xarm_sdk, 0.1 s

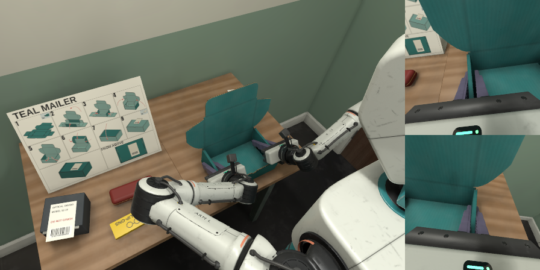R 519 -96 28, 80 3 -59, 3 -100 -1, 10. L 509 131 29, 81 2 -59, 3 -100 2, 15. Base. Camera 44 428 890, 54 -31 -78, -45 -89 4
right.set_servo_cartesian([519.5, -96.2, 28.2, -179.2, -53.5, 1.2])
right.set_gripper_position(63)
left.set_servo_cartesian([509.3, 130.7, 28.7, 178.4, -53.9, 3.2])
left.set_gripper_position(101)
base.move(0.0, 0.0, 0.0)

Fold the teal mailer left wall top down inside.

right.set_servo_cartesian([520.6, -98.3, 33.0, -179.6, -56.6, 1.2])
right.set_gripper_position(144)
left.set_servo_cartesian([514.8, 137.7, 11.3, 180.3, -57.2, 2.8])
left.set_gripper_position(85)
